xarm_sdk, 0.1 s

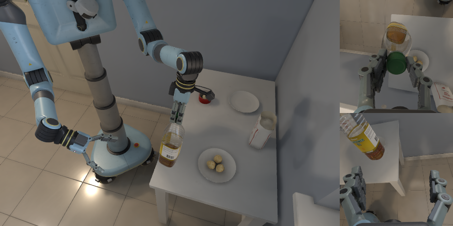R 594 -95 341, 51 67 -54, 73 -67 -16, 104. L 620 178 437, 5 -20 -98, -72 67 -17, 34. Camera 1064 -95 1075, -57 31 -76, 48 88 0
right.set_servo_cartesian([594.2, -94.5, 340.7, -163.7, -56.0, 33.6])
right.set_gripper_position(850)
left.set_servo_cartesian([619.5, 178.4, 436.7, -169.9, -6.0, -134.2])
left.set_gripper_position(282)

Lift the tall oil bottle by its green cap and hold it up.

right.set_servo_cartesian([597.7, -78.6, 341.8, -164.6, -63.0, 37.3])
left.set_servo_cartesian([630.3, 148.7, 456.7, -169.7, -4.9, -144.3])
left.set_gripper_position(206)
